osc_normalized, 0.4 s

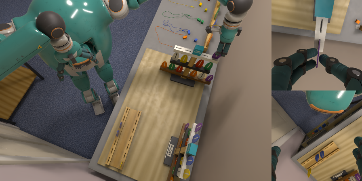R 263 -15 380, 0 0 -100, -19 98 0, 126, tips 0 -75 146, 12 74 147, -12 74 147. L 403 573 331, 16 8 -98, -76 65 -7, 3, tips 0 12 145, 12 -7 147, -12 -8 146. Base. Camera 664 57 985, -34 15 -93, 41 91 -1

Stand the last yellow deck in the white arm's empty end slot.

[0.000, 0.000, 0.000, 0.000, 0.000, 0.000, -1.00, 0.000, 0.000, 0.000, 0.000, 0.000, 0.000, 0.000, 0.000, 0.000, 0.071, -0.201, 0.239, 0.039, -0.035, -0.136, 0.60, 0.000, 0.051, -0.001, 0.000, -0.075, -0.001, 0.000, -0.070, -0.001, 0.000, 0.000, 0.000]
